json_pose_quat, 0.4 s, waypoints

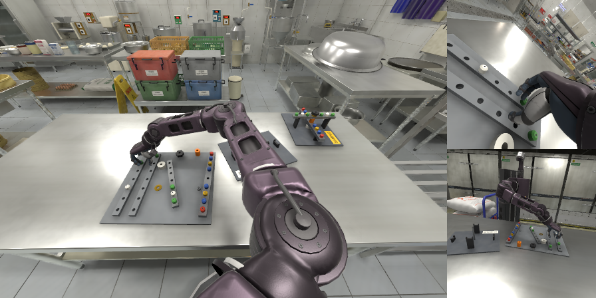R 617 -186 53, 6 8 -100, 79 60 9, 32, tips 13 13 104, 20 58 105, 5 58 105, -9 33 55, -18 33 50. Base. Head -52 44. Camera 102 -67 533, 44 -57 -70, -79 -61 0
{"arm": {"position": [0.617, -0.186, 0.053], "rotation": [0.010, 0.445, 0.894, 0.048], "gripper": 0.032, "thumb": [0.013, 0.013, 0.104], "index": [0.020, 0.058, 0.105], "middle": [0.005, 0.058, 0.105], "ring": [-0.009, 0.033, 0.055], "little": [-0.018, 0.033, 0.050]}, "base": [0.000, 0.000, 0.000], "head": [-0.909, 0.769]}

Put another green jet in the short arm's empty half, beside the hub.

{"arm": {"position": [0.658, -0.187, 0.035], "rotation": [0.008, 0.489, 0.872, 0.021], "gripper": 0.007, "thumb": [0.014, 0.038, 0.099], "index": [0.019, 0.048, 0.103], "middle": [0.005, 0.049, 0.102], "ring": [-0.009, 0.034, 0.054], "little": [-0.017, 0.033, 0.049]}, "base": [0.000, 0.000, 0.001], "head": [-0.903, 0.769]}
